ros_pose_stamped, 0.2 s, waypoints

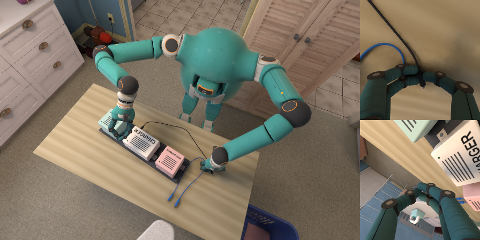R 549 -306 1028, 58 -8 -81, -44 81 -39, 0, tips 0 -6 144, 12 3 146, -12 3 146. L 509 134 832, -1 6 -100, -16 99 6, 6, tips 0 13 129, 12 -11 130, -12 -8 131. Base. Camera 774 -21 1752, -47 -8 -88, -29 95 7
right_pose: {position: {x: 0.5486, y: -0.3063, z: 1.0277}, orientation: {x: -0.281, y: 0.910, z: -0.128, w: 0.276}}
right_gripper: {position: 0.0000}
right_thumb: {thumb_x: 0.0000, thumb_y: -0.0055, thumb_z: 0.1443}
right_index: {index_x: 0.0115, index_y: 0.0027, index_z: 0.1458}
right_middle: {middle_x: -0.0115, middle_y: 0.0027, middle_z: 0.1458}
left_pose: {position: {x: 0.5092, y: 0.1344, z: 0.8322}, orientation: {x: 0.079, y: -0.996, z: -0.028, w: 0.005}}
left_gripper: {position: 0.0056}
left_thumb: {thumb_x: 0.0000, thumb_y: 0.0130, thumb_z: 0.1290}
left_index: {index_x: 0.0115, index_y: -0.0112, index_z: 0.1301}
left_middle: {middle_x: -0.0115, middle_y: -0.0082, middle_z: 0.1306}
base: {forward: 0.0000, left: 0.0000, turn_left: 0.000}

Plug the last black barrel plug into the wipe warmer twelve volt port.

right_pose: {position: {x: 0.5486, y: -0.3065, z: 1.0275}, orientation: {x: -0.281, y: 0.910, z: -0.128, w: 0.276}}
right_thumb: {thumb_x: 0.0000, thumb_y: -0.0040, thumb_z: 0.1436}
right_index: {index_x: 0.0115, index_y: 0.0016, index_z: 0.1452}
right_middle: {middle_x: -0.0115, middle_y: 0.0017, middle_z: 0.1460}
left_pose: {position: {x: 0.5103, y: 0.1334, z: 0.8322}, orientation: {x: -0.003, y: -1.000, z: -0.029, w: 0.002}}
left_gripper: {position: 0.0000}
left_thumb: {thumb_x: 0.0000, thumb_y: 0.0064, thumb_z: 0.1243}
left_index: {index_x: 0.0115, index_y: -0.0060, index_z: 0.1268}
left_middle: {middle_x: -0.0115, middle_y: -0.0018, middle_z: 0.1277}
